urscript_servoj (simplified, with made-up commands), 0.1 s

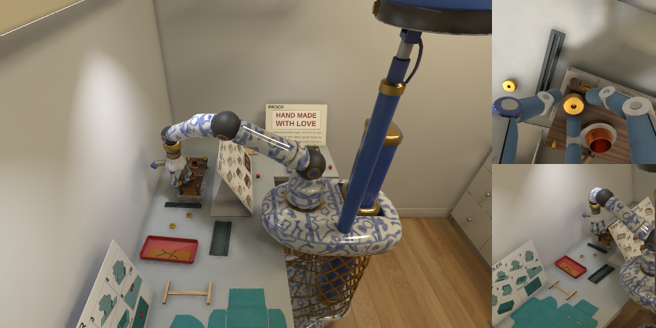R joints -5 57 -38 78 37 58 63, 592 -164 102, -1 0 -100, -22 -98 0, 32, tips 0 -24 147, 21 12 147, -21 11 147. Torso joints 579. Base. Camera 308 827 993, -1 -78 -62, -100 1 1
servoj([-0.0916, 0.9868, -0.6637, 1.3644, 0.6461, 1.0184, 1.0959])
rq_move(197)
set_thumb([0.000, -0.024, 0.147])
set_index([0.021, 0.012, 0.147])
set_middle([-0.021, 0.011, 0.147])
set_torso([0.579])
set_base([0.000, 0.000, 0.0000])

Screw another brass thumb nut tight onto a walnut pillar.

servoj([-0.0363, 0.9543, -0.5630, 1.3674, 0.5547, 0.9830, 0.7010])
set_thumb([0.000, -0.024, 0.146])
set_index([0.021, 0.011, 0.147])
set_middle([-0.021, 0.012, 0.147])
set_base([0.000, 0.000, -0.0002])
